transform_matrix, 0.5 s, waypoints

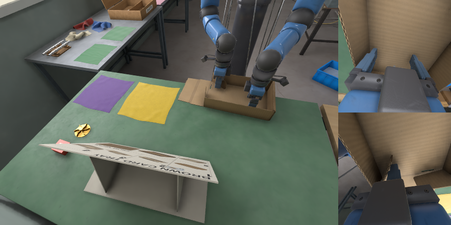R 369 -100 24, 0 0 -100, 100 -6 0, 0. L 452 57 15, 0 1 -100, -100 5 0, 94. Base. Camera 1029 -94 578, -59 -27 -76, -32 94 -9
right matrix: 0.061 0.998 0.002 0.369 0.998 -0.061 -0.001 -0.100 -0.001 0.002 -1.000 0.024; gripper: 0.000
left matrix: -0.051 -0.999 0.001 0.452 -0.999 0.051 0.011 0.057 -0.011 -0.001 -1.000 0.015; gripper: 0.094
base: 0.000 0.000 0.000

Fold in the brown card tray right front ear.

right matrix: 0.061 0.998 -0.001 0.356 0.998 -0.061 0.003 -0.084 0.003 -0.001 -1.000 0.023
left matrix: -0.050 -0.999 0.000 0.451 -0.999 0.050 0.018 0.057 -0.018 0.001 -1.000 0.003
